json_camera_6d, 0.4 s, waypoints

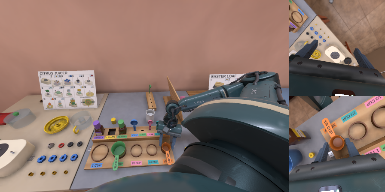R 115 255 502, -8 97 24, -97 -14 21, 51. L -505 128 103, 1 79 61, -77 39 -50, 110. Base. Head -40 38. Camera 566, 0 -79 -61
{"right": {"position": [0.115, 0.255, 0.502], "rotation": [-0.234, 0.216, -0.948, -0.969, -0.137, 0.208], "gripper": 0.051}, "left": {"position": [-0.505, 0.128, 0.103], "rotation": [0.636, 0.464, -0.617, -0.772, 0.392, -0.501], "gripper": 0.110}, "base": [0.000, 0.000, 0.000], "head": [-0.690, 0.659]}

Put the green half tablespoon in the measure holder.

{"right": {"position": [0.103, 0.159, 0.485], "rotation": [-0.509, 0.121, -0.852, -0.833, -0.317, 0.453], "gripper": 0.041}, "left": {"position": [-0.505, 0.128, 0.103], "rotation": [0.636, 0.464, -0.617, -0.772, 0.392, -0.501], "gripper": 0.110}, "base": [0.000, 0.000, 0.000], "head": [-0.689, 0.659]}
